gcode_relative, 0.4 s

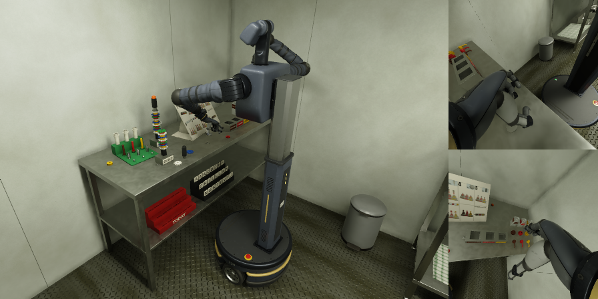R 331 -430 1281, 0 0 -100, 87 -50 0, 96, tips 15 -12 123, 21 106 124, 4 106 125, -13 107 122, -28 104 102. L 385 -45 882, -34 16 -93, 41 91 1, 30, tips 16 -16 107, 16 -79 107, 6 -43 74, -10 -40 66, -21 -39 59. Base. Camera -647 1216 1613, 54 -71 -46, -79 -61 2

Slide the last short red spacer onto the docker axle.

T2 G91 G1 X1.3 Y-90.0 Z-22.7 A0.5 B2.2 C24.2 S30.2
